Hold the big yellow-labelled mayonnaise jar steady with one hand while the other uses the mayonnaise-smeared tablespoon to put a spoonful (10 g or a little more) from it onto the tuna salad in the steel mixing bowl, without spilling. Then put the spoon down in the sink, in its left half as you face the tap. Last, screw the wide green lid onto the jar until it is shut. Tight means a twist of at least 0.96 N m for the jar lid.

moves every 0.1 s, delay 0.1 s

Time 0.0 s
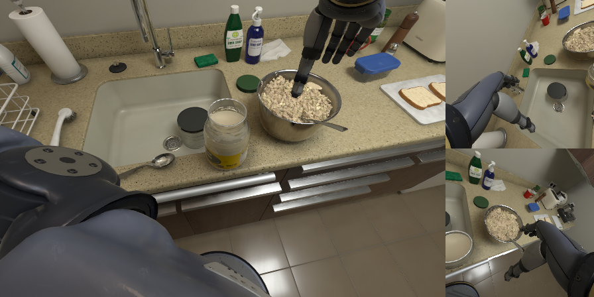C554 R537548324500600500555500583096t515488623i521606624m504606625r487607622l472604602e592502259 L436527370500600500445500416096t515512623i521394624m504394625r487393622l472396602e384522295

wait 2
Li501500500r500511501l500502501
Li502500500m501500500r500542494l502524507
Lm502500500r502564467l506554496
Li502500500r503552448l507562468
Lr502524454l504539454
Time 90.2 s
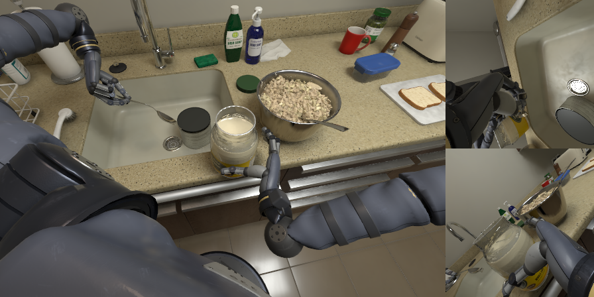C554 R514603323431518570570490571096t515468610i521626611m504626612r487626608l470622587e593556277 L424603367573568491542466584000t515461624i524449625m507449625r490457556l478458551e390545316

L474547505503514497500e510536510
L482548504503512497500
L488547503504511497500
L492549501503509497500
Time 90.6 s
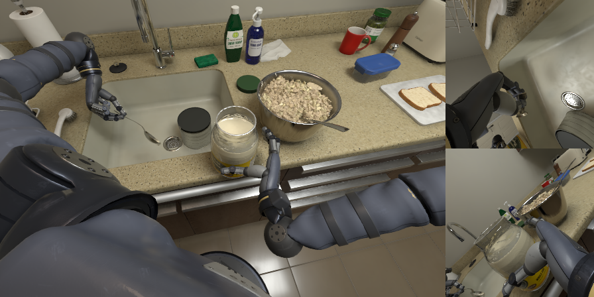C554 R514603323431518570570490571096t515468610i521626611m504626612r487626608l470622587e593556276 L413622369573565478557460571000t515461624i524449625m507449625r490457556l478458551e394562320

R500500499 L494549501503507497500
L496545501503506498500
L497538501502504499500
L498530500501502500500
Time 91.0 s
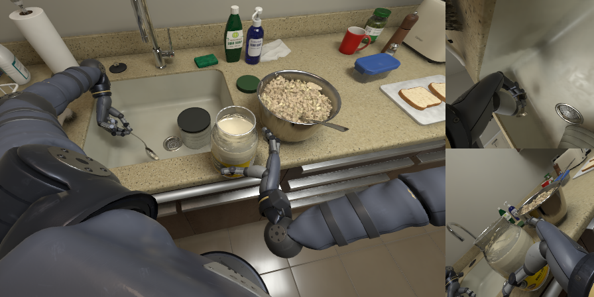C554 R514604323431518570570490571096t515468610i521626611m504626612r487626608l470622587e593556276 L411643370573562472563454562000t515461624i524449625m507449625r490457556l478458551e400574323

L500525499
L500519500
R500500500 L500513500t506465481m498519487
L499507500
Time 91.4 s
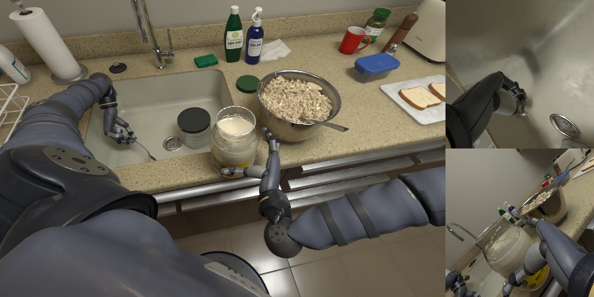C554 R514604323431518570570490571096t515468610i521626611m504626612r487626608l470622587e593556277 L411654370573562471564453561000t515461624i524449625m507449625r490457556l478458551e407581326

hold
hold
hold
hold
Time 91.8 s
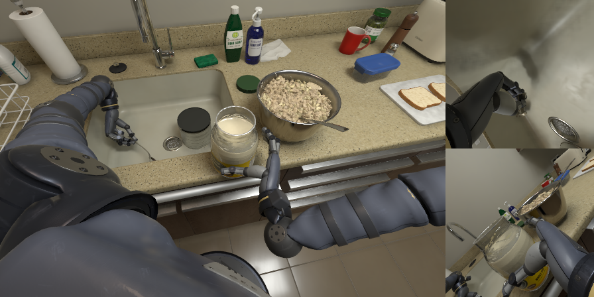C554 R514604323431518570570490571096t515468610i521626611m504626612r487626608l470622587e593556276 L410656370573563471564453561000t515461624i524449625m506449625r490457556l478458551e408582326

hold
hold
hold
hold
